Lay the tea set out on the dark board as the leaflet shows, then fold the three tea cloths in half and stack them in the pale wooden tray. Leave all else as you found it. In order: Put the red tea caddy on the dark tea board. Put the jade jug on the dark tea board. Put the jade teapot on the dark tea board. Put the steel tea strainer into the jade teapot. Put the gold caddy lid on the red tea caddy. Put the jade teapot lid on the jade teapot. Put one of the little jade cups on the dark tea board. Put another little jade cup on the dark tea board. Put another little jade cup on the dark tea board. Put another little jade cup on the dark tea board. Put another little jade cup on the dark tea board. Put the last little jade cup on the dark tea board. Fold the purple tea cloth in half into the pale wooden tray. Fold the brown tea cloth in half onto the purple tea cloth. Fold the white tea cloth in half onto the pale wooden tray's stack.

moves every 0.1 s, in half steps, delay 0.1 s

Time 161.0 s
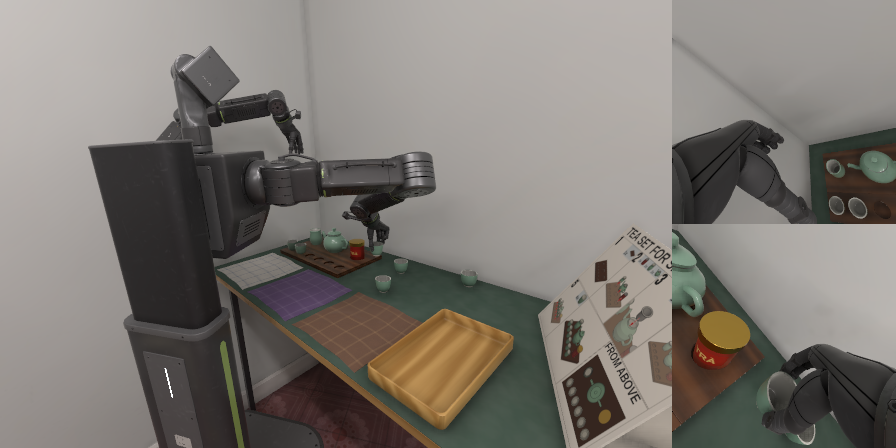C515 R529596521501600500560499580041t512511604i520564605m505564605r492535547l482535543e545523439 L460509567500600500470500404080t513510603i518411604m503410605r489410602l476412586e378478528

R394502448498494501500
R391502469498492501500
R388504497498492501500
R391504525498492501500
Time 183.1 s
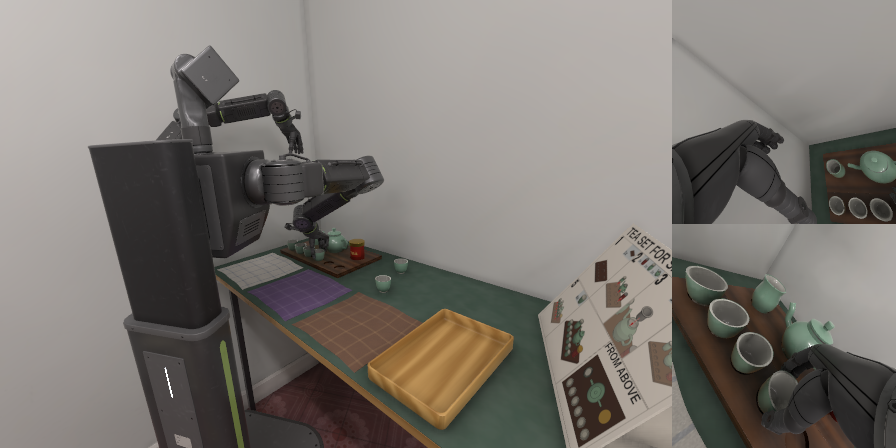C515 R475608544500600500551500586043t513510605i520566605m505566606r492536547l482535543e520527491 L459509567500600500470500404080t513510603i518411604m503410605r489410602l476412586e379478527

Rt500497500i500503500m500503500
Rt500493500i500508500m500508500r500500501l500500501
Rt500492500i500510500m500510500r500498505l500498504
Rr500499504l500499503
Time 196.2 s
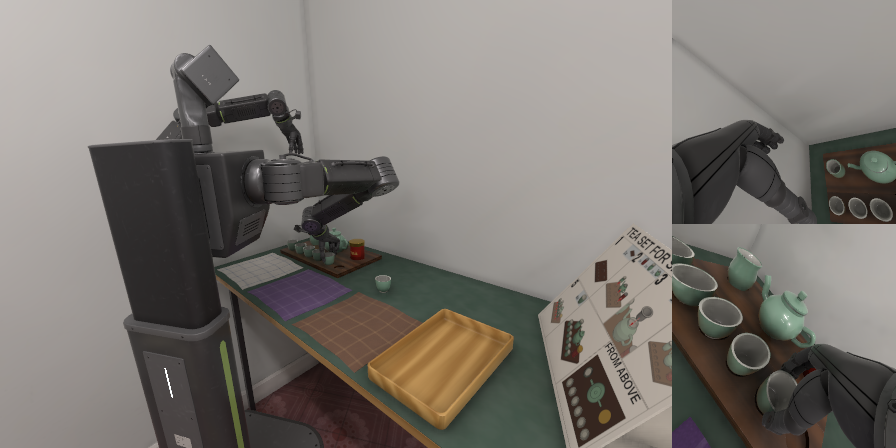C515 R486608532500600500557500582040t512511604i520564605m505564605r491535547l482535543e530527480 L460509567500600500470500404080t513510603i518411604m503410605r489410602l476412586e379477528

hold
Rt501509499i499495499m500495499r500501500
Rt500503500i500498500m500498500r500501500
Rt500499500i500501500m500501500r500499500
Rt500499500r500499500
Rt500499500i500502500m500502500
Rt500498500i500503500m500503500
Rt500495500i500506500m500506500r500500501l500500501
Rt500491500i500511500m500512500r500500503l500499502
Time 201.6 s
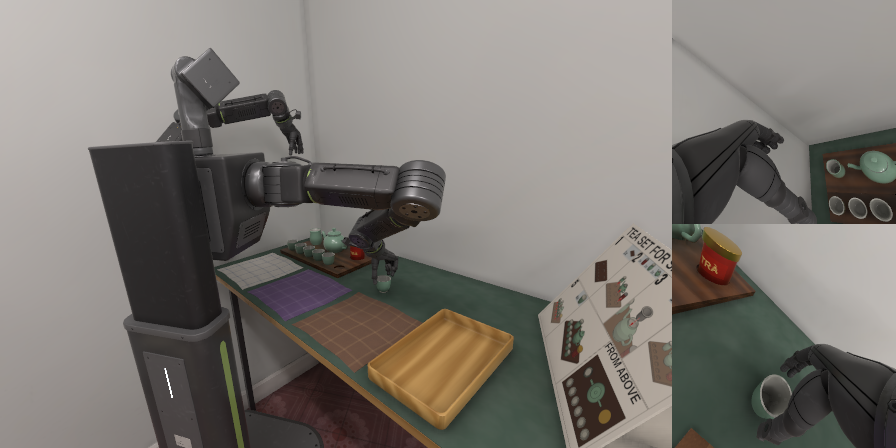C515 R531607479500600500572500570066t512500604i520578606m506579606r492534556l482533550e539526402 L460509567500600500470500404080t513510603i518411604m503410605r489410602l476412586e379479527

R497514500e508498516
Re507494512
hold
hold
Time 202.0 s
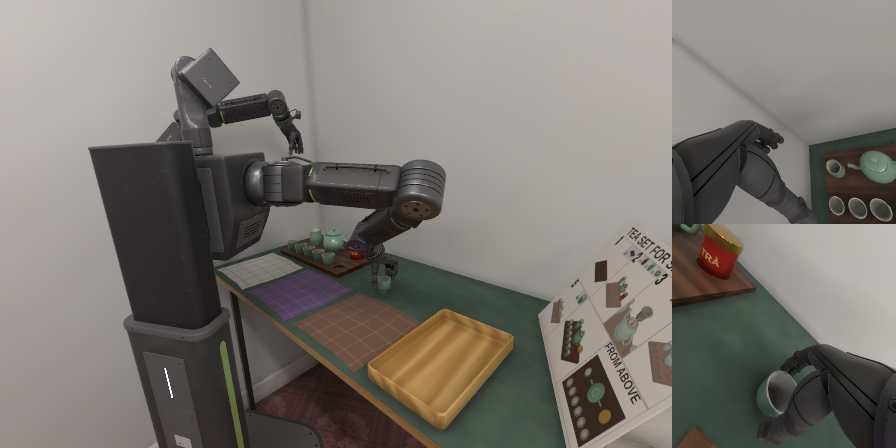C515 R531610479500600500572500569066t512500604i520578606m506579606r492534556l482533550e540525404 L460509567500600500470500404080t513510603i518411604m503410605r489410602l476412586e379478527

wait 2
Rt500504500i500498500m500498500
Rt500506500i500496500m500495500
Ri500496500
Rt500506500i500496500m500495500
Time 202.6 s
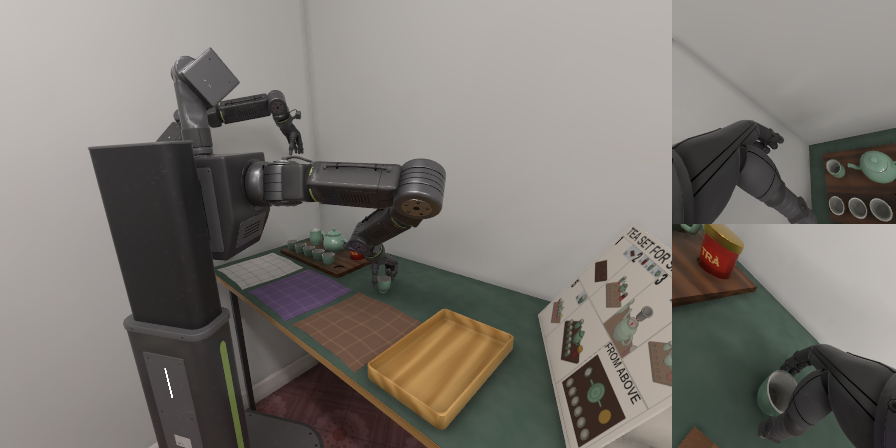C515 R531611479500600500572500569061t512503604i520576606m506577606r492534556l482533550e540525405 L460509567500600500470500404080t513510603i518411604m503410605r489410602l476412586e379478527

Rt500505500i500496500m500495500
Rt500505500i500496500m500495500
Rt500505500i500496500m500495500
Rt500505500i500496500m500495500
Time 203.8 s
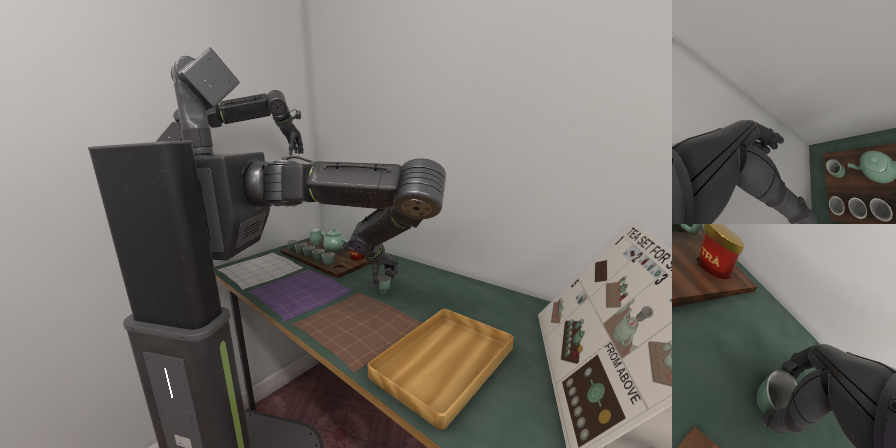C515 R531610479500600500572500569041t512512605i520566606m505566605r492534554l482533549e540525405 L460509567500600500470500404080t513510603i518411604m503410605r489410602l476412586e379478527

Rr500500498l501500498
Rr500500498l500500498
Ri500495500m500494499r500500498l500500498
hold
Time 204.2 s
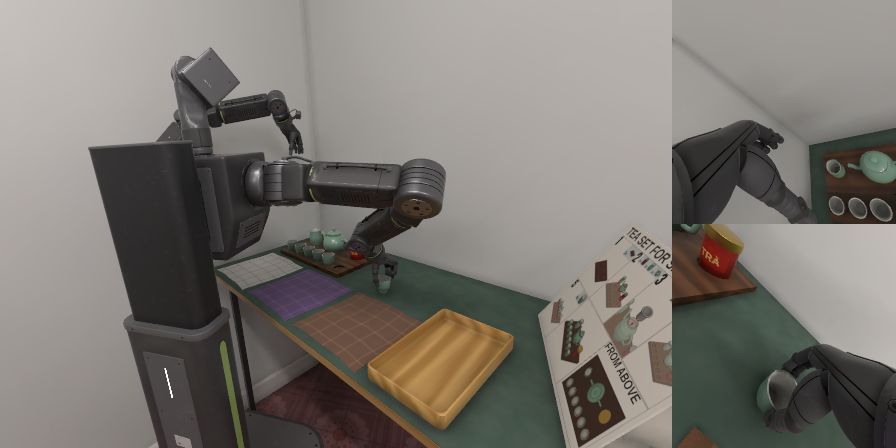C515 R531611479500600500572500569041t513512604i520565605m505565605r492534551l483533546e540525405 L460509567500600500470500404080t513510603i518411604m503410605r489410602l476412586e379478527

Rt500512499r500500498l500500498
R499492498
R499482498
R496466501i499495499m500493499r500501498l500501499
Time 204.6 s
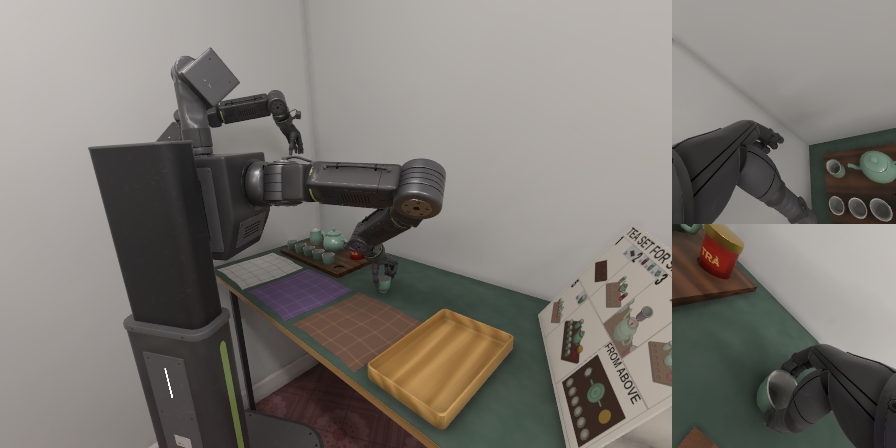C515 R531610479500600500572500569041t512512604i520566606m506565605r492534550l482533544e540525405 L460509567500600500470500404080t513510603i518411604m503410605r489410602l476412586e379478527

R493446504
R478444518500498500500
R459454542500496500500
R440474563500494500500
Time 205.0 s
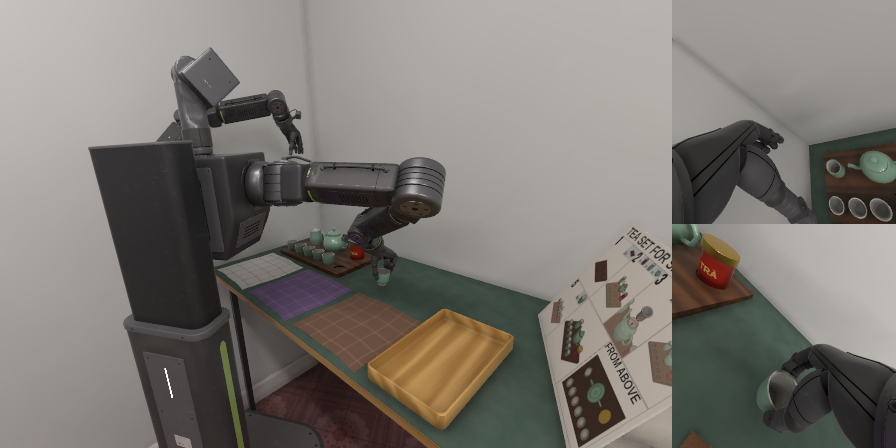C515 R530603480500600500572499569041t512512605i520565605m506565605r492534548l482534543e538524401 L460509567500600500470500404080t513510603i518411604m503410605r489410602l476412586e379478527

R430488576500494500500r499501499l500501500
R426496583500492500500
R424496584500492500500
R423498582501492502500
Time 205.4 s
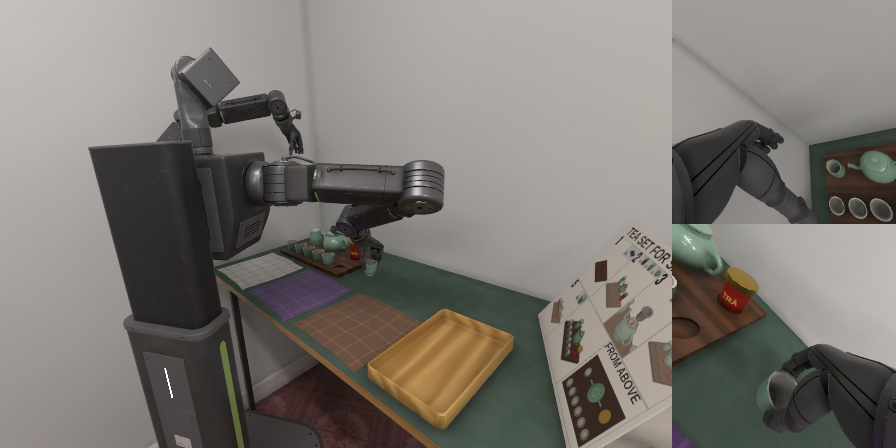C515 R520600492500600500569500572041t512512605i520565605m506565606r491535547l482535543e544527418 L460509567500600500471500404080t513510603i518411604m503410605r489410602l476412586e379478527

R424498581501492502500
R424498581e489512637
R424498581502494499500e479508637
R429500577502492499500e473500627
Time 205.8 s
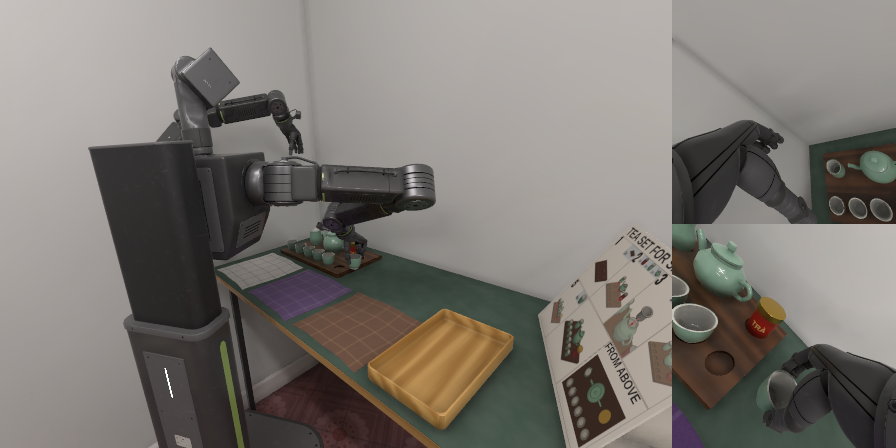C515 R508600506500600500566500575041t512512605i520565605m506565606r491535547l482535543e545530440 L460509567500600500471500404080t513510603i518411604m503410605r489410602l476412586e379478527

R435502569e470494611
R450508552500494500500
R469516531
R485520513
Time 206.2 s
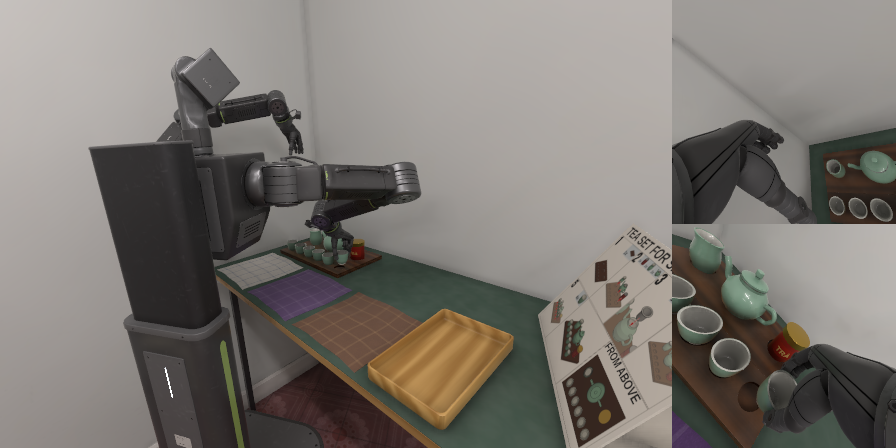C515 R497601520500600500563500577041t512512605i520565605m506565606r491535547l482535543e540530462 L459509567500600500471500404080t513510603i518411604m503410605r489410602l476412586e379478527

R494514502
hold
hold
hold
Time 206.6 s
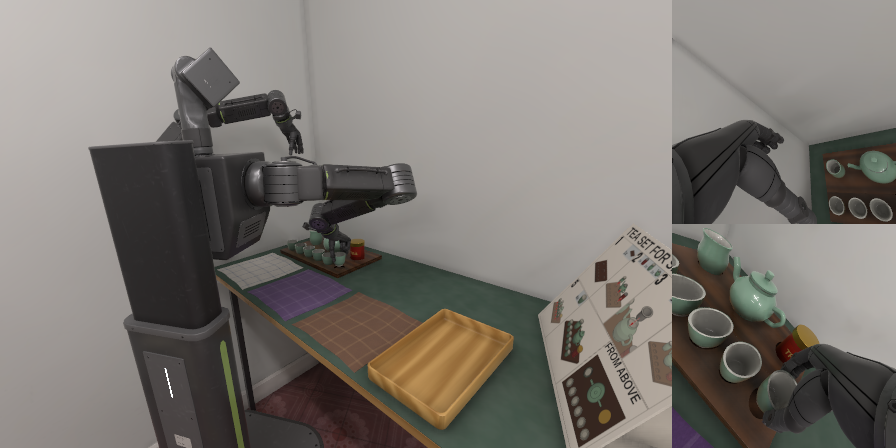C515 R496604521500600500563500578041t512512605i520565605m506565606r491535547l482535543e539531463 L460509567500600500470500404080t513510603i518411604m503410605r489410602l476412586e379478527

hold
R497504497
R497508497
R497512497
R497512497
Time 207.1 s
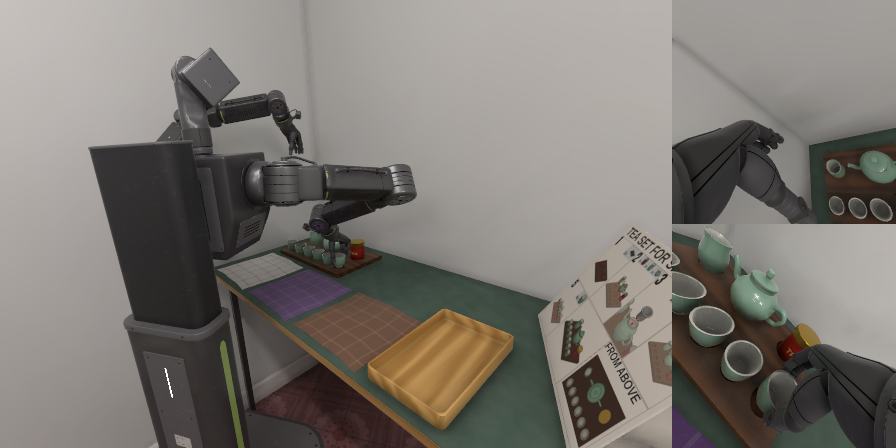C515 R496605521500600500563500578041t512512605i520565605m506565606r491535547l482535543e539532463 L460509567500600500470500404080t513510603i518411604m503410605r489410602l476412586e379478527

R497510500
R497508500
R497506500
R497504497
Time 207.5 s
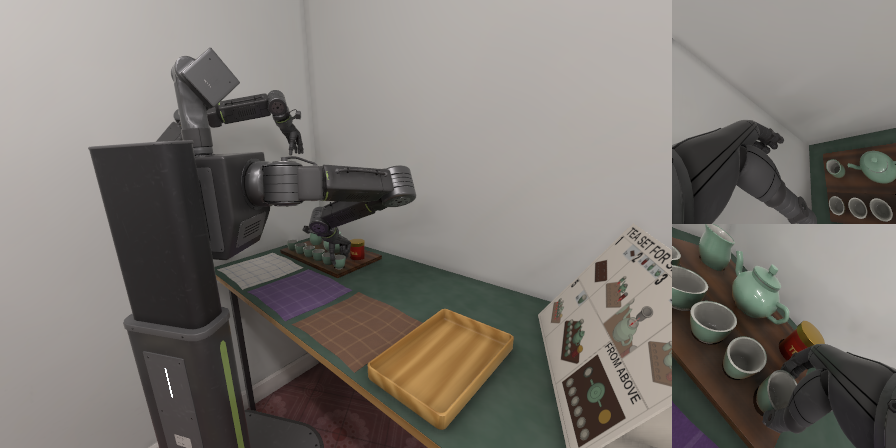C515 R496607521500600500563500578041t512512605i520565605m506565606r491535547l482535543e539533463 L460509567500600500470500404080t513510603i518411604m503410605r489410602l476412586e379478527

R497504497
R499504498
R499504498
R497504500
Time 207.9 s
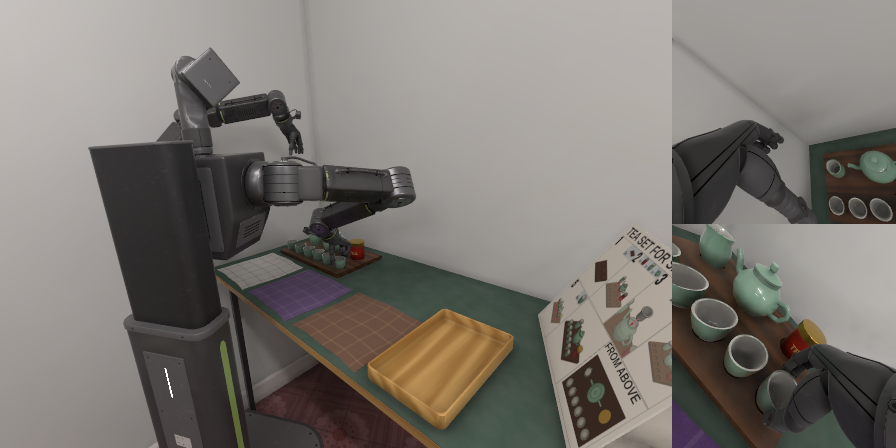C515 R496608520500600500563500578041t512512605i520565605m506565606r491535547l482535543e539533463 L460509567500600500470500404080t513510603i518411604m503410605r489410602l476412586e379478527

R497504500
R499506498
R499498498
hold
Rt502512498r500501500
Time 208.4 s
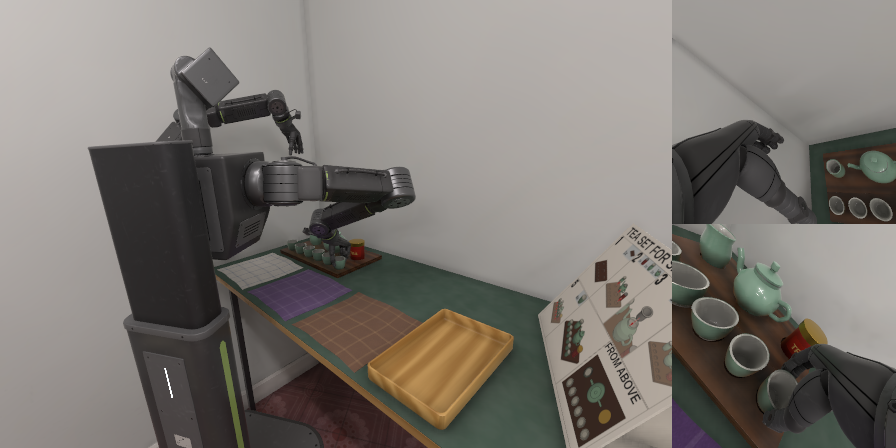C515 R496608520500600500563500578040t512512605i520565605m506565605r491535547l482535543e539534463 L459509567500600500470500404080t513510603i518411604m503410605r489410602l476412586e379478527

hold
hold
hold
Rt500510499i500496500m500494498
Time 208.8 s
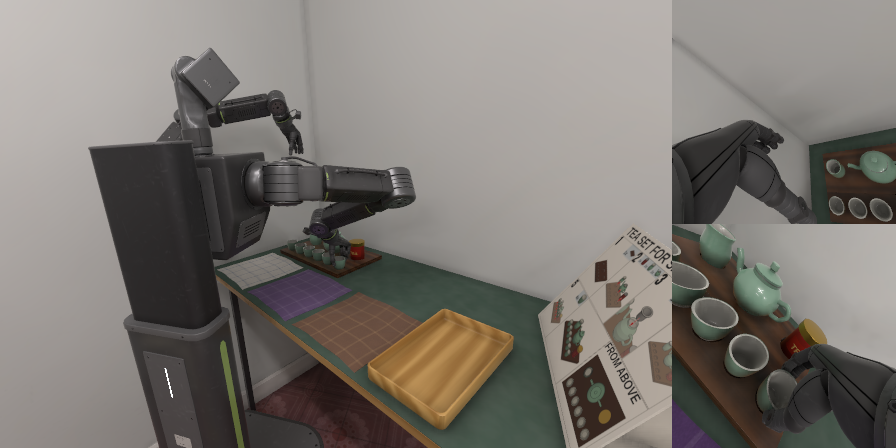C515 R496608520500600500563500578040t513512604i520566605m506565605r491536547l482535543e539534463 L460509567500600500470500404080t513510603i518411604m503410605r489410602l476412586e379478527

Rt500504500i500498500m500498500
Rt500499500i500501500m500501500
Rt500499500
Rt500499500i500502500m500502500
Rt500498500i500502500m500502500
Rt500496500i500505500m500505500
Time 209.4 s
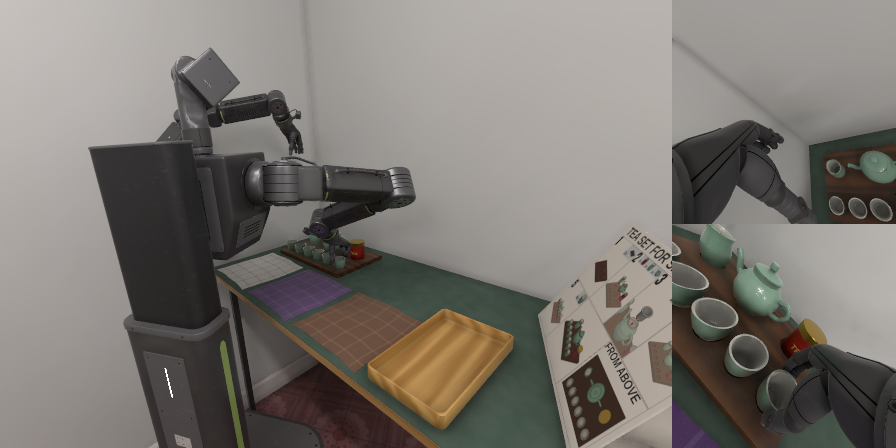C515 R496608520500600500563500578044t513510605i520567605m506567606r491536547l482535543e539534463 L460509567500600500470500404080t513510603i518411604m503410605r489410602l476412586e379478527

Rt500491500i500510500m500510500r500500503l500499503
Rm500509500r500498505
Rr500499503l501498503
Rt499498500r500498503l501499503
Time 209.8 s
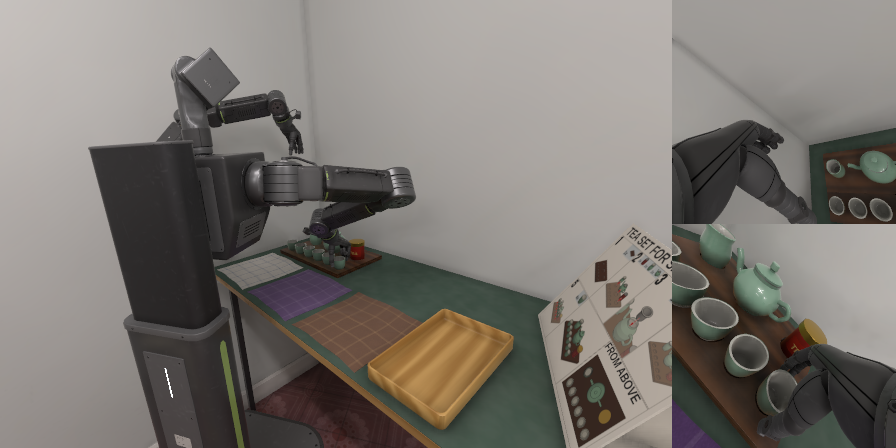C515 R496608520500600500563500578062t513502605i520577605m506576606r491535551l482534546e539534463 L460509567500600500470500404080t513510603i518411604m503410605r489410602l476412586e379478527

Rr500499504l501499503
Rl500500503
Rr500500502
Rr500500501
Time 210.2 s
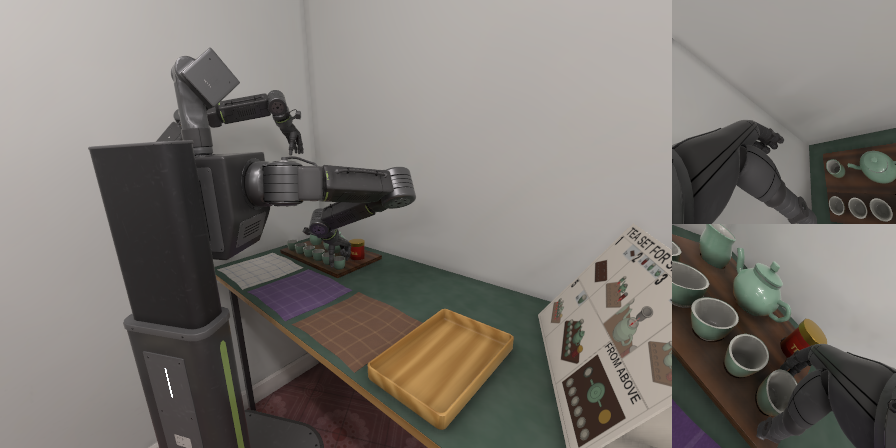C515 R496608520500600500563500578064t512501605i520578605m506577606r491534555l482533550e539534463 L460509567500600500470500404080t513510603i518411604m503410605r489410602l476412586e379478527

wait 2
R499494498
R499488498
R497480500
R496472498
R497464497
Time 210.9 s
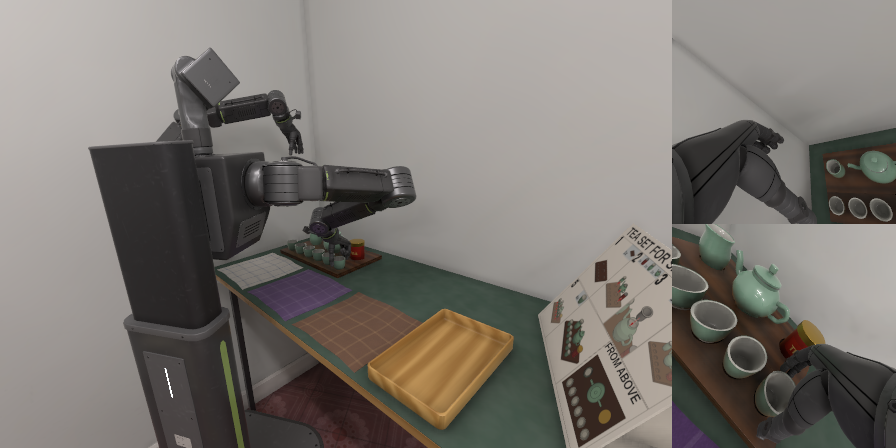C515 R496607521500600500563500578064t512501605i520578605m506577606r491534555l482533550e539533463 L460509567500600500470500404080t513510603i518411604m503410605r489410602l476412586e379478527

R499458498e504470499
R499456498e503462503
R499460498e503462503
R499470498e499468506
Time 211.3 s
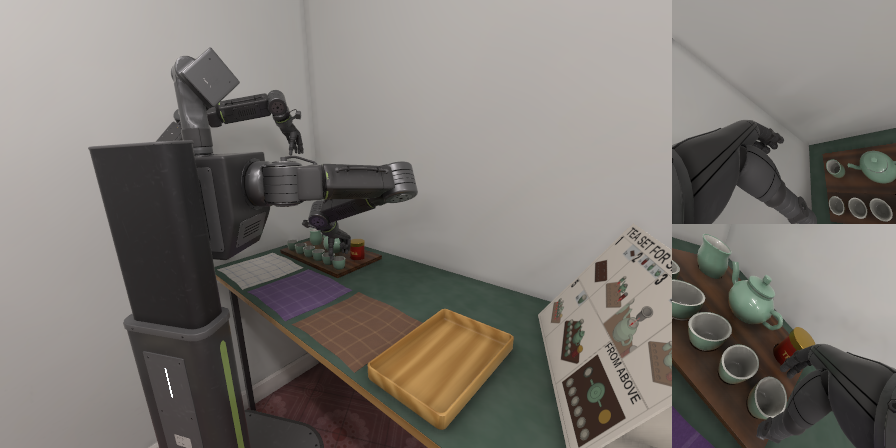C515 R496600520500600500563500578064t512501605i520578605m506577606r491534555l482533550e540527462 L460509567500600500470500404080t513510603i518411604m503410605r489410602l476412586e379478527

R497478500
R497486500
hold
hold
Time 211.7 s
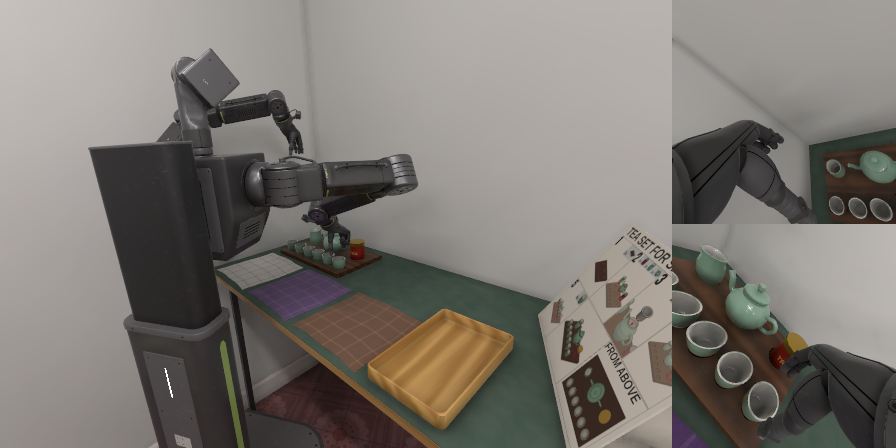C515 R496596520500600500563500578064t512501605i520578605m506577606r491534555l482533550e540525463 L460509567500600500470500404080t513510603i518411604m503410605r489410602l476412586e379479527

hold
B500500499
B497499493
B492497481
B487496466
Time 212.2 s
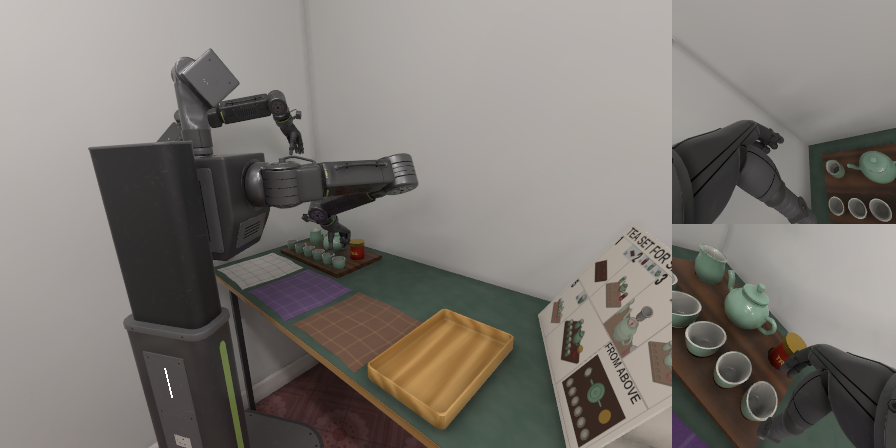C515 R497596520500600500564500577064t512501605i520578605m506577606r491534555l482533550e540525461 L461509567500600500470500405080t513510603i518411604m503410605r489410602l476412586e380479527

B482494453
B477493443
B474492435
B472492429
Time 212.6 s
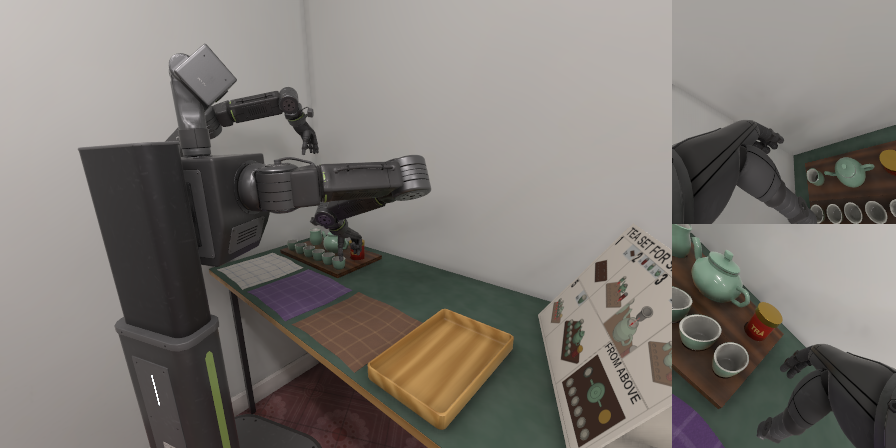C515 R507596500500600500573500568064t512501605i520578605m506577606r491534555l482533550e543525436 L478509551500600500457500410080t513510603i518411604m503410605r489410602l476412586e392478523

B471492426
B471492427
B473492430
B475492436
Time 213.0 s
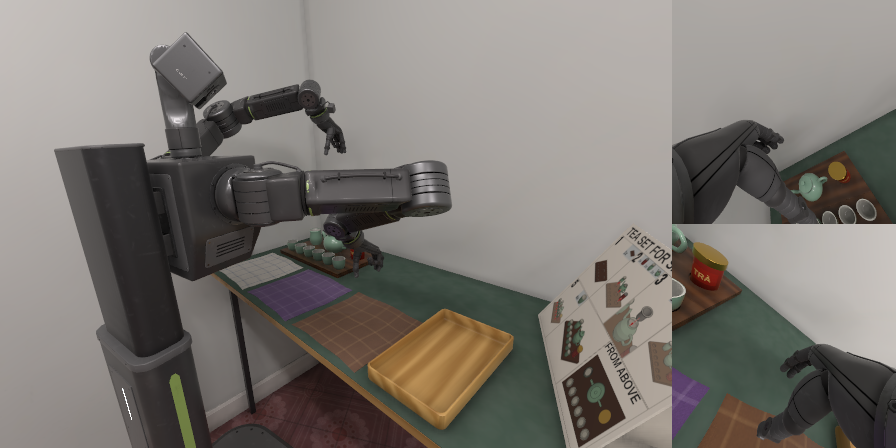C515 R519596465500600500586500551064t512501605i520578605m506577606r491534555l482533550e540525395 L501509521500600500439500421080t513510603i518411604m503410605r489410602l476412586e411478512

B478493444
B482494455
B488496468
B493498482
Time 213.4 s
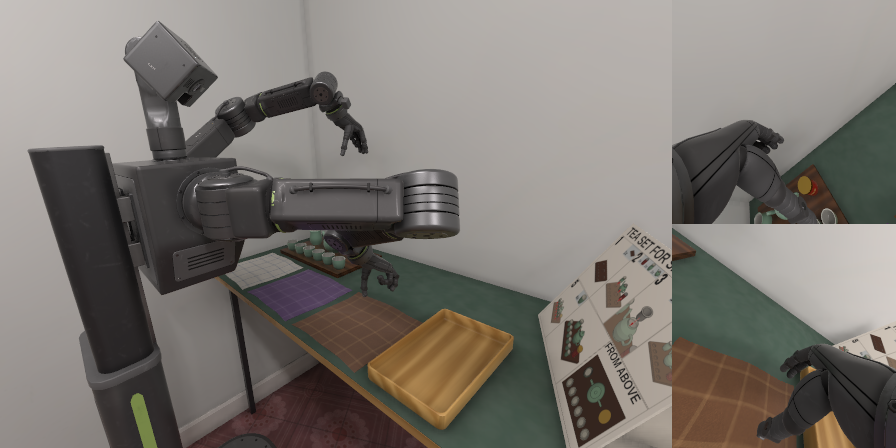C515 R522596434500600500594500534064t512501605i520578605m506577606r491534555l482533550e530525361 L515509492500600500425500433080t513510603i518411604m503410605r489410602l476412586e426479500

hold
hold
hold
hold
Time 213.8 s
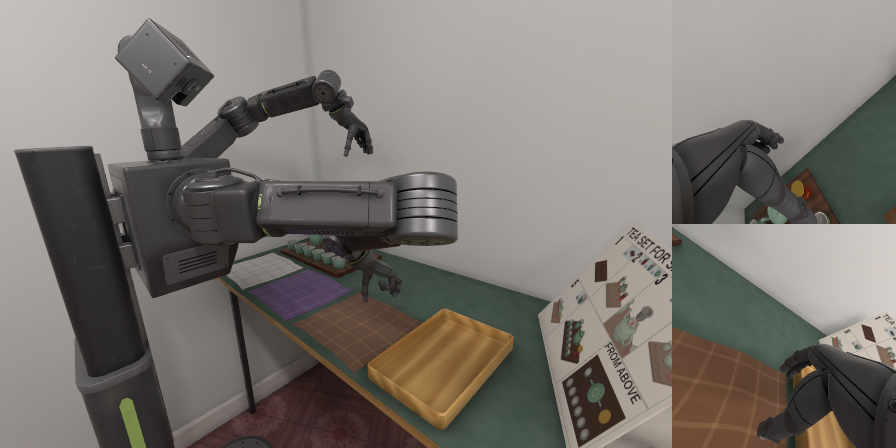C515 R522596431500600500595500532064t512501605i520578605m506577606r491534555l482533550e529525359 L517509490500600500424500435080t513510603i518411604m503410605r489410602l476412586e427479499

hold
L496498498
Lr500506501l500501500
Li501500500m501500500r500528499l501515506
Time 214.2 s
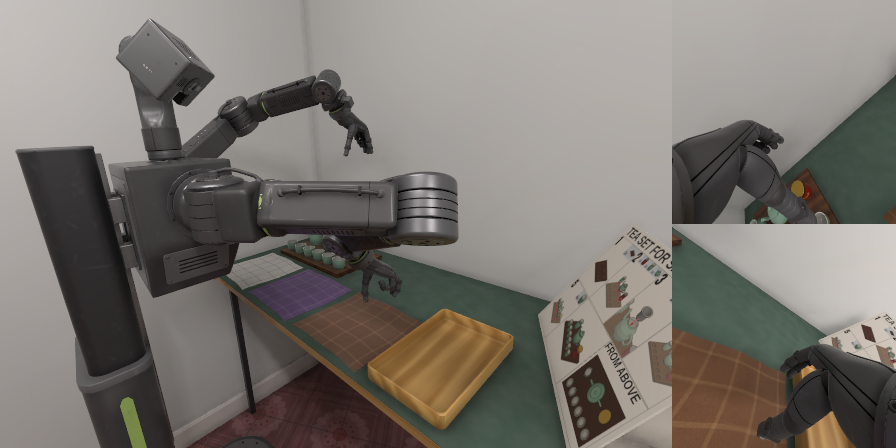C515 R522596431500600500595500532064t512501605i520578605m506577606r491534555l482533550e529525359 L516509490500600500424500435080t513510603i518411604m503410605r489410602l476412586e427479499

Li502500500r501552479l504541500
Lm502500500r502548457l506552479
Lr500527459l504537462
Lr500504476l501514466
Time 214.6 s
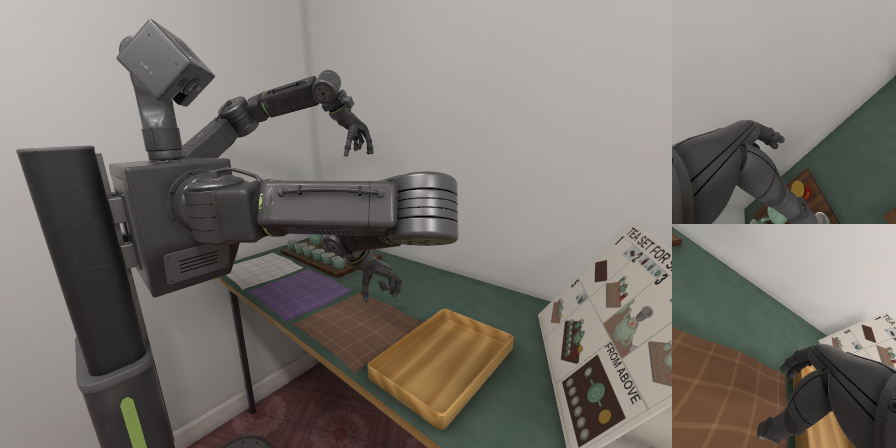C515 R522596431500600500595500532064t512501605i520578605m506577606r491534555l482533550e529525359 L517509490500600500424500435080t513510603i519411604m505410605r491461582l480454586e427479499

Lr501499491l500501482
hold
R497498503500498500500t500504500i500495500m500495500 L494502499500502500500t500495501i500508501m500505500r501500498
R495498507500494500500 L487508497500504500500t500490501i500513501m500511500r500500499l501500499
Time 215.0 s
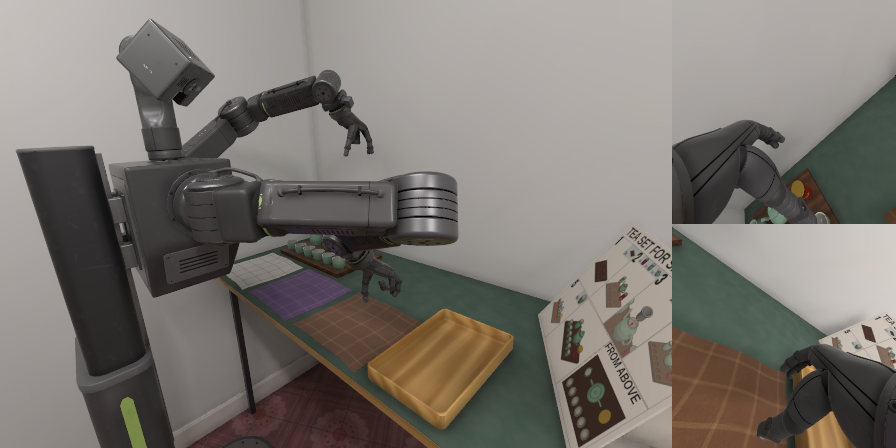C515 R522596431500600500595500532064t512501605i520578605m506577606r491534555l482533550e529525359 L517509490500600500424500435080t513511603i520411604m505410605r491466557l482468551e427479499

R492498512500488500500t500504500i500495500m500495500 L479516497500508500500t500488501i500514501m500512500e479494512
R488498520500482500500t500504500i500497500m500497500 L468526496500514500500t500487500i500510500m500512500e464488517
R483498530500476500500t500502500 L456538495500520500500t500495500i500504500m500505500e451484520
R481498537500468500500t500507500i500496500m500496499r500500498l500500499 L447548492500526500500t500495500i500503500m500505500e443494532
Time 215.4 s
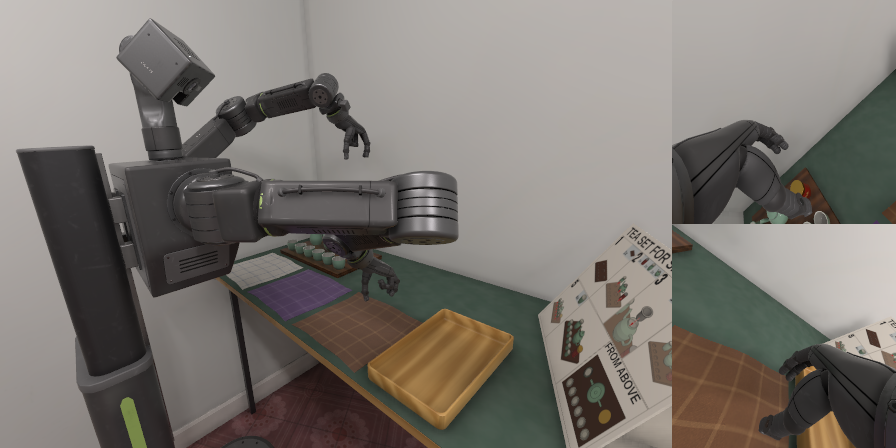C515 R522596433500600500593500538054t513505605i520572605m506572606r491534555l482533550e529524359 L514512489500600500421500438060t513498605i520426606m505423605r492466556l482468550e424478501

R480498542500464500500t500499500i500499500m500499500r500501500l501500500 L441556492498530501500t500495500m500502500e441506541
R477498545502462499500t500504500i500497500m500498500r500501500 L437560493498532501500t501482499i500508500m500508499r500500498l500499498e443518547
R477498545502460499500t500499500i500501500m500501500r500500501l500500501 L435562491498532501500t500497500i500501500m500502500r500500499l500499500
R477498545502460499500 L437562490498532501500t500503500
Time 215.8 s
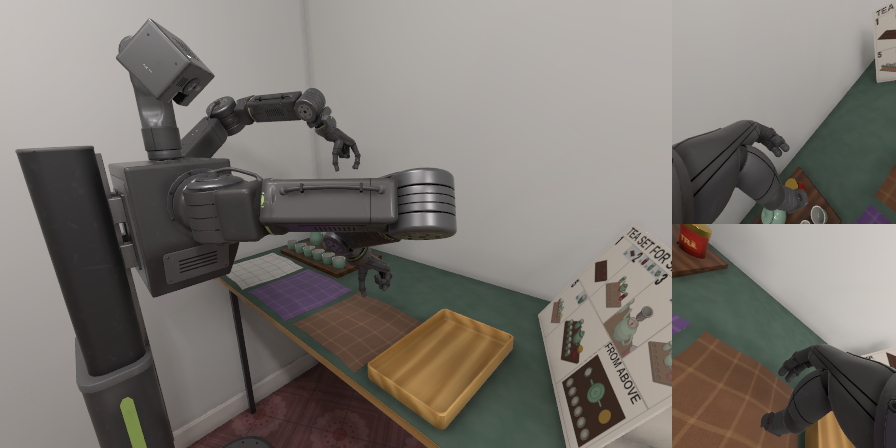C515 R519596439500600500584500555049t512508605i520569605m506570605r492534555l482533550e530524363 L505521488500600500413500452047t513489605i520431606m505429605r492466555l482467550e414477507

R477498545500460500500 L436562488498532501500r500500501l500500501
R477498545500460500500 L437562490500532500500
R477498545500460500500 L437562490500532500500
R479498543500462500500e500490531 L437560490498532501500
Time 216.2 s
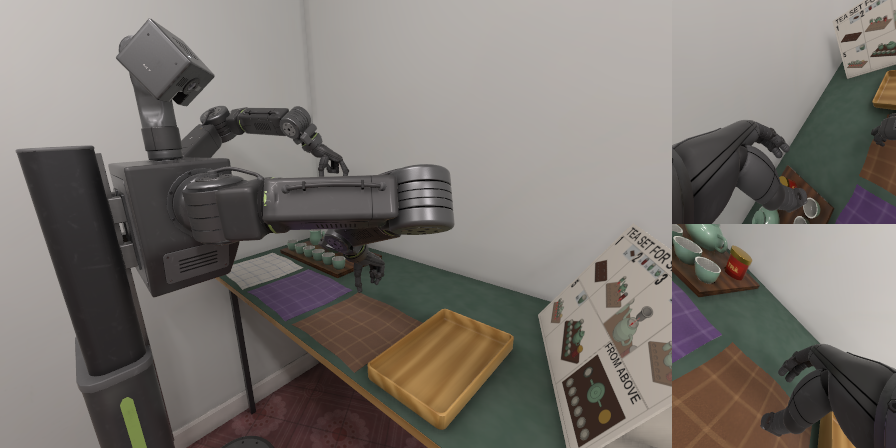C515 R516596447500600500569500573049t513508605i520570605m506570605r492534556l482533550e530523367 L495531487500600500405500469049t513491605i520430606m505429605r492466555l482467550e405483515

R479500543500462500500e501486530 L439560489498532501500
R479500543503460500500e498490533 L439560489498532501500
R477498545503460500500 L441558489498532501500
R476498543503460500500 L444554489498532501500
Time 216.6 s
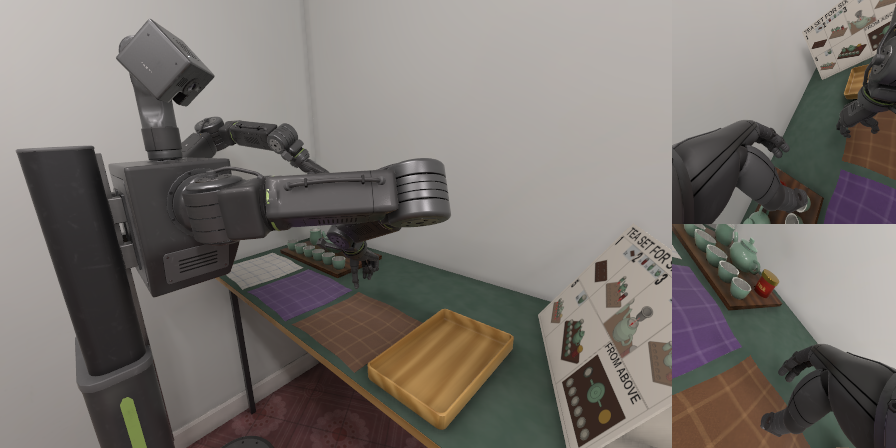C515 R512596455500600499551500586049t513508605i520570605m506570605r492534556l482533550e530521372 L485542486500600500401500487049t513492605i520430606m505429605r492466555l482467550e396490521

R475500542500462500500 L450552490500532500500
R476500540500462500500 L453550490500532500500
R476500540500460500500 L454550489500532500500
R476500540500460500500 L454550489500532500500
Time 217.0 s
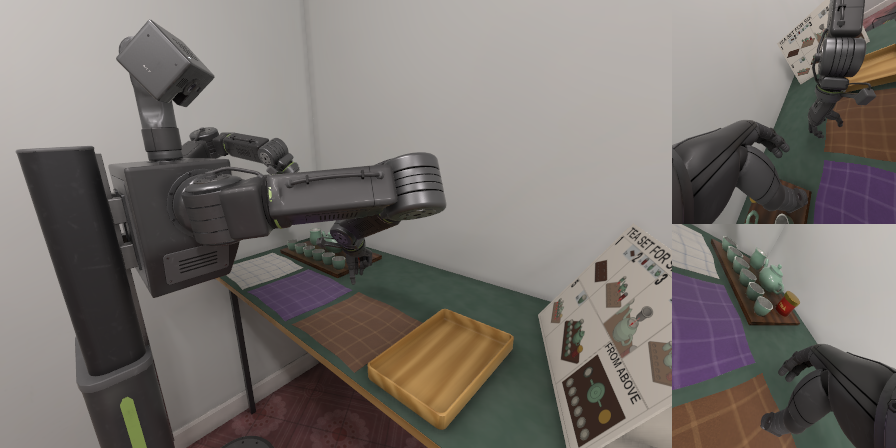C515 R509596462500600500530500596049t513508605i520570605m506570605r492534556l482533550e530519378 L476551484500600500400500506049t513492605i520430606m505429605r492466555l482467550e389497525

R473500543501460502500e489476553 L452554486498532501500
R470500548501462502500e486472561 L449562482498532501500
R468500552500462500500e482474567 L447568479498532501500
R464502553500460500500e479484569 L444574479500532500500
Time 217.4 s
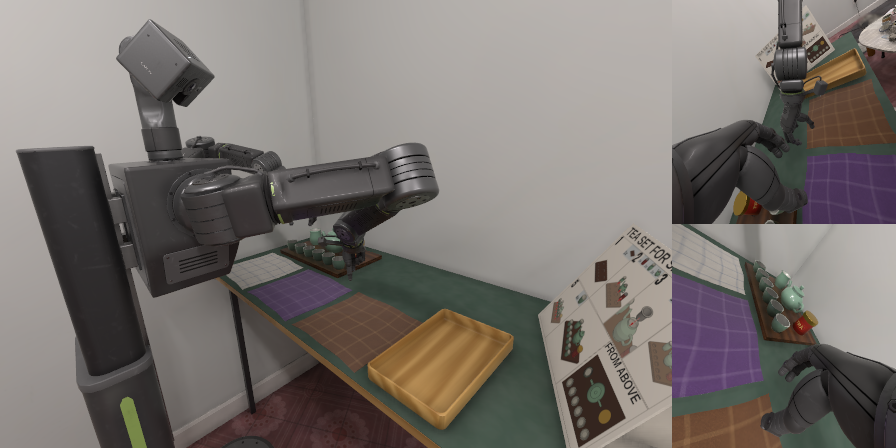C515 R505597470500600500507500600049t513508605i520570605m506570605r492534556l482533550e529516386 L469560482500600500403500524049t513492605i520430606m505429605r492466555l482467550e383504527

R461502556502460499500e478494568 L445576478500530500500
R459504557502460499500e477502566 L448578475500530500500
R458504556502462499500e477510560 L449578473500530500500
R458504556501462502500e479524553 L451576473500532500500
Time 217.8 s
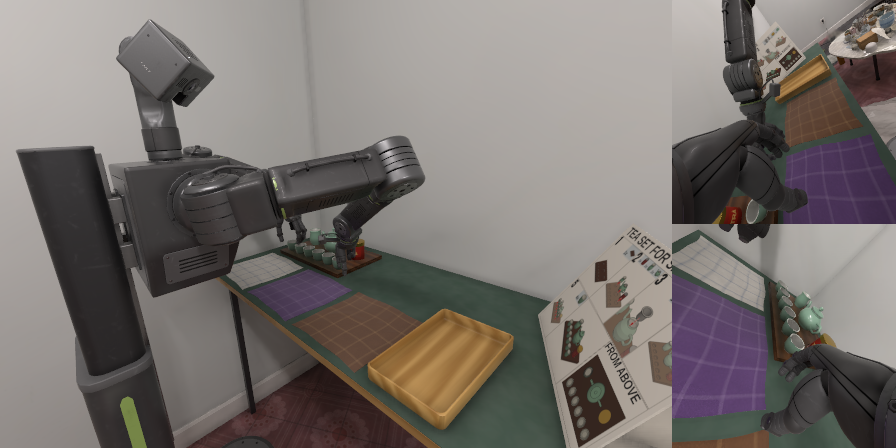C515 R499597480501600499483501599049t513508605i520570605m506570605r492534556l482533550e525514398 L460573479500600500409500541049t513492605i520430606m505429605r492466555l482467550e377511528

R457504554501462502500e481540547 L456574472500532500500
R457504554501460502500 L459572472500532500500
R455504553502460499500 L460572474498532501500
R457504551503460500500 L460570474498532501500e500540503
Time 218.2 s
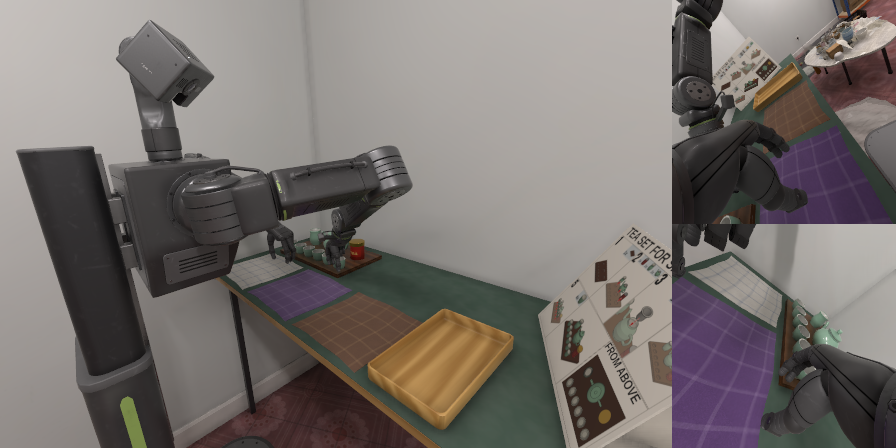C515 R492598489500600499462501592049t513508605i520570605m506570605r492534556l482533550e522519407 L452586475501600500418500557049t513492605i520430606m505429605r492466555l482467550e375517528

R459504547503460500500 L464566475500530500500
R465506539501460502500 L469556479500528500500
R472516531500466500500 L475552482500522500500e507532499
R476534528500478500500 L484554487
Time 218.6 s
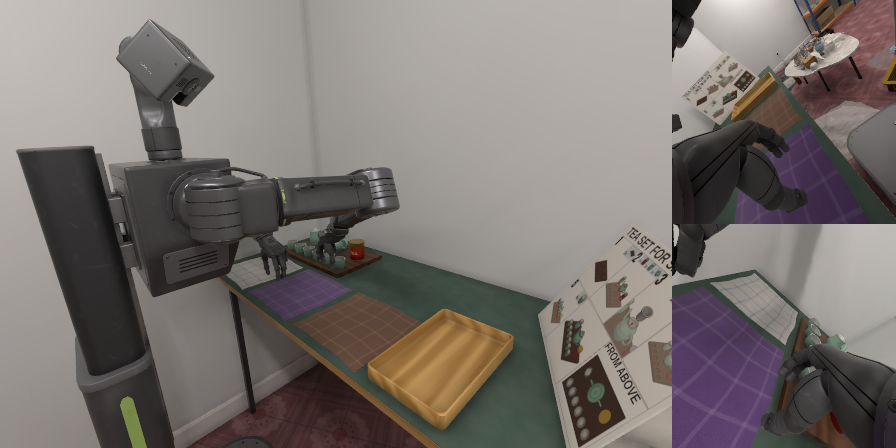C515 R485600499500600499439501580049t513508605i520570605m506570605r492534556l482533550e517531415 L445598472500600500431500572049t513492605i520430606m505429605r492466555l482467550e376524529

R481546521 L488556489500506500500
R486548511 L495548494
R494536502 L496532495
R499520498 L499516496
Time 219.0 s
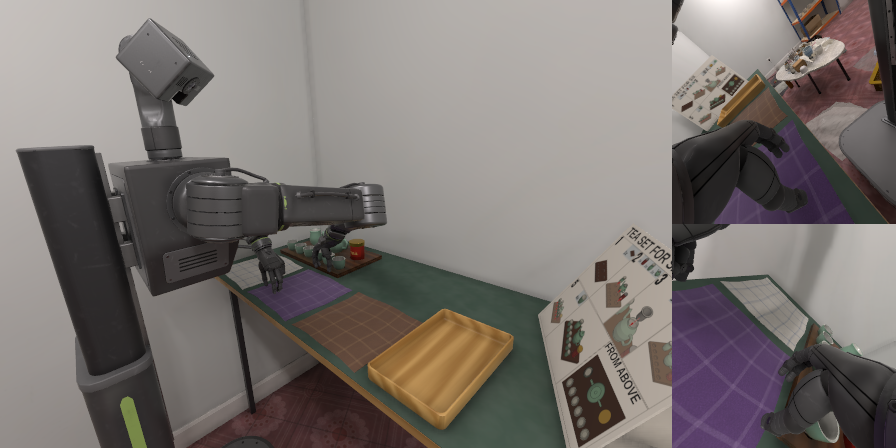C515 R482606503500600499434501575049t513508605i520570605m506570605r492534556l482533550e513536419 L443606471500600499434501575049t513492605i520430606m505429605r492466555l482467550e377529529

hold
hold
hold
hold
hold
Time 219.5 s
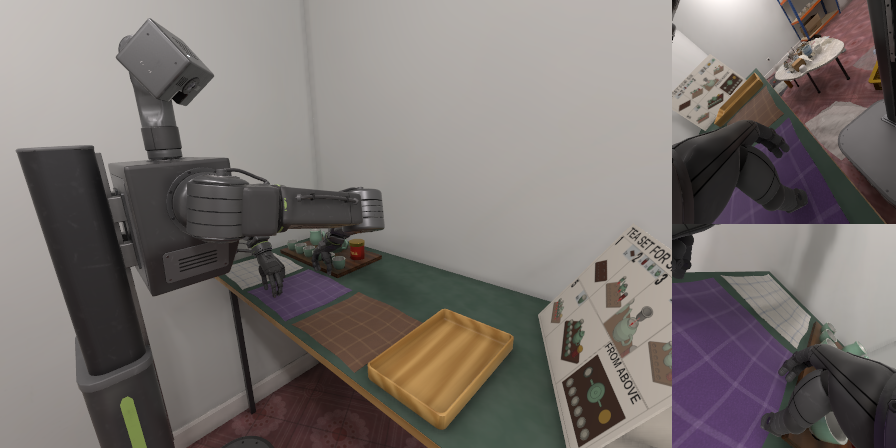C515 R482609503500600499434501575049t513508605i520570605m506570605r492534556l482533550e512538419 L443609470500600499434501575049t513492605i520430606m505429605r492466555l482467550e377530528

hold
R502498496
L500498497
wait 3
R500502497 L500502497
R500508497 L500508497
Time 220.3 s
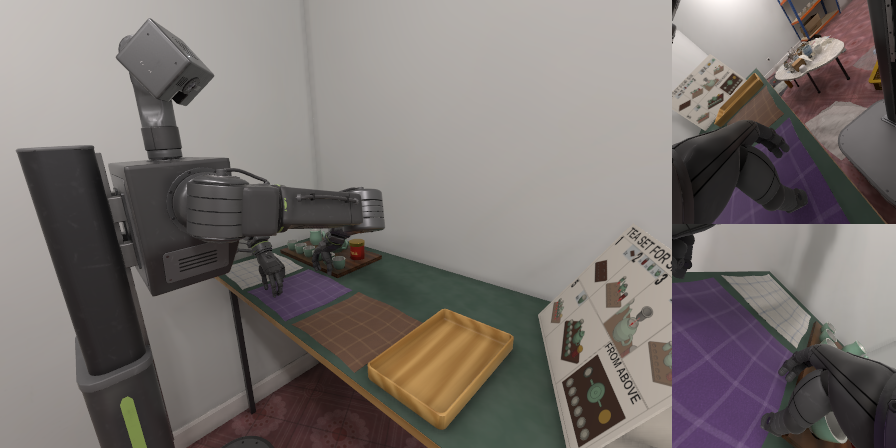C515 R482609503500600499434501575049t513508605i520570605m506570605r492534556l482533550e512538419 L443609470500600499434501575049t513492605i520430606m505429605r492466555l482467550e377530528

R500512497503500500500 L502512496
R499512496 L502514496501500502500
R499512496 L500514497
R500512497 L500514497
